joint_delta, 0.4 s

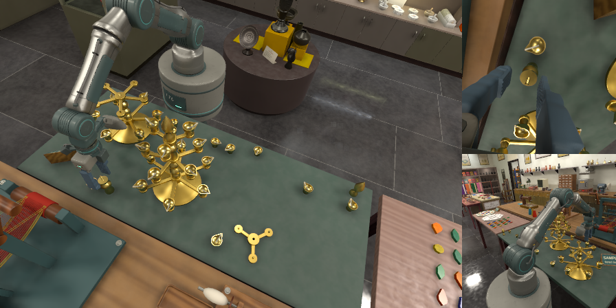R joints -12 49 73 0 57 -95, 689 146 98, 0 0 -100, -95 -30 0, 49. Torso joints 158. Base. Camera 874 710 878, -53 -26 -81, -54 84 9

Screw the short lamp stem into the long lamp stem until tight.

R500539513500444500494
